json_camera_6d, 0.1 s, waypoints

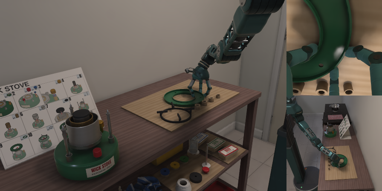R 323 -11 1359, 6 92 39, 96 -16 22, 49, tips 0 -42 152, 25 15 151, -24 14 150. Base. Camera 557, -6 -92 -39
{"arm": {"position": [0.323, -0.011, 1.359], "rotation": [-0.267, -0.359, 0.894, 0.962, -0.158, 0.223], "gripper": 0.049, "thumb": [0.000, -0.042, 0.152], "index": [0.025, 0.015, 0.151], "middle": [-0.024, 0.014, 0.150]}, "base": [0.000, 0.000, 0.000]}

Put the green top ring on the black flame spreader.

{"arm": {"position": [0.314, -0.044, 1.343], "rotation": [-0.265, -0.372, 0.890, 0.963, -0.153, 0.223], "gripper": 0.029, "thumb": [0.000, -0.005, 0.136], "index": [-0.005, -0.005, 0.133], "middle": [0.003, -0.004, 0.134]}, "base": [0.000, 0.000, 0.000]}
